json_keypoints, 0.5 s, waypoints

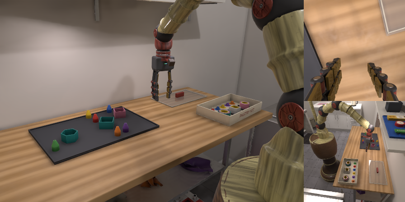R 552 -468 101, -1 0 -100, -62 -79 1, 54. Base. Camera 125 512 446, 41 -85 -33, -90 -45 2
{"arm": {"points": [552.6, -467.8, 221.4, 574.4, -438.8, 101.2, 528.8, -497.0, 101.6]}, "base": [0.0, 0.0, 0.000]}

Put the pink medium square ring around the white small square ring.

{"arm": {"points": [708.1, -345.4, 192.1, 734.1, -319.4, 72.1, 681.6, -371.3, 72.2]}}
